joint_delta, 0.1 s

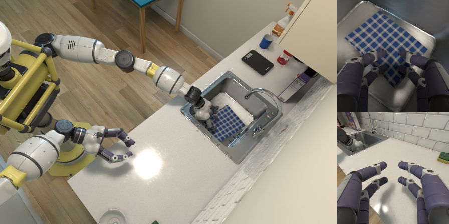R joints 129 31 -120 133 -140 70 20, 736 -110 1028, 89 15 -42, 17 -99 0, 37, tips 29 -31 234, 29 31 234, -29 31 234, -29 -31 234. L joints 93 9 -116 23 104 -49 109, 1187 333 782, 57 2 -82, 3 -100 0, 42, tips 29 34 234, 29 -33 234, -29 -32 233, -29 32 233. Torso joints 480. Camera 961 -421 2160, -6 47 -88, 96 28 8

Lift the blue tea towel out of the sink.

R500500500500500500500501t500500500i500500500m500500500r500500500 L498500500498501501499497t500498500i500504500m500501501r500498500
